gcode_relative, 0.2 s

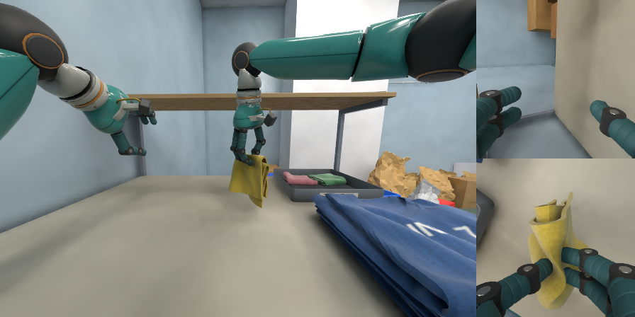R 630 -87 168, 26 -8 -96, -53 82 -21, 5, tips 0 -11 143, 12 11 145, -12 12 145. L 624 186 234, 89 -12 -43, -43 7 -90, 69, tips 0 44 145, 12 -42 146, -12 -43 146. Base. Head -6 9. Camera 194 -9 235, 98 -10 -15, -10 -99 0

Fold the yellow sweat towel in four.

T1 G91 G1 X3.0 Y-9.2 Z3.4 A-1.5 B-2.2 C4.6 S0.0
T2 G91 G1 X0.0 Y0.0 Z0.0 A0.0 B0.0 C0.0 S69.9
